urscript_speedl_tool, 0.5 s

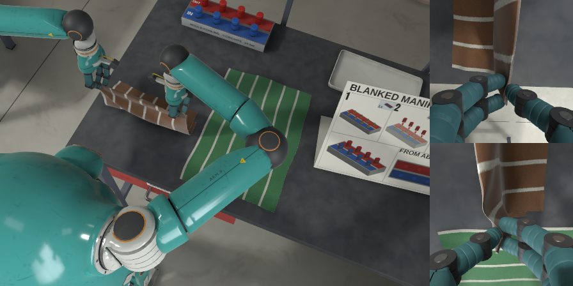R -60 978 568, 0 100 0, 37 0 93, 0, tips 0 -7 146, 12 6 147, -12 6 146. L -296 978 659, 1 100 -2, -38 -1 -93, 0, tips 0 12 146, 12 -4 148, -12 -3 146. Base. Camera 1119, 4 90 43, 100 -4 0

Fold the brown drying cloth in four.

speedl(in_tool([-0.001, -0.093, 0.090, 0.00, 0.00, 0.00]), a=5) # right
rq_move(255) # right
set_thumb([0.000, 0.000, 0.000]) # right
set_index([0.000, 0.000, 0.000]) # right
set_middle([0.000, 0.000, 0.000]) # right
speedl(in_tool([-0.002, 0.093, 0.091, 0.01, -0.02, 0.00]), a=5) # left
rq_move(255) # left
set_thumb([0.000, 0.000, 0.000]) # left
set_index([0.000, 0.000, 0.000]) # left
set_middle([0.000, 0.000, 0.000]) # left
set_base([0.000, 0.000, 0.000])
